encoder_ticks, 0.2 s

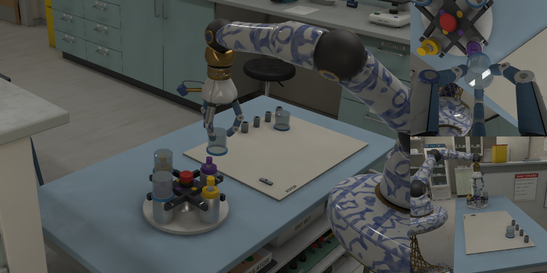R joints -75 51 -79 91 50 80 62, 487 220 192, 0 -1 -100, 32 -95 1, 40, tips 0 -28 145, 24 14 145, -25 15 145. Torso joints 528. Base. Camera -310 1124 764, 61 -66 -44, -72 -69 3
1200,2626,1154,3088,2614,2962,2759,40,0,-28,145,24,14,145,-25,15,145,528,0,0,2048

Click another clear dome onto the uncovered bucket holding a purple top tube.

1203,2640,1170,3056,2627,2967,2783,26,0,4,127,-16,-10,115,15,-7,115,528,0,0,2048
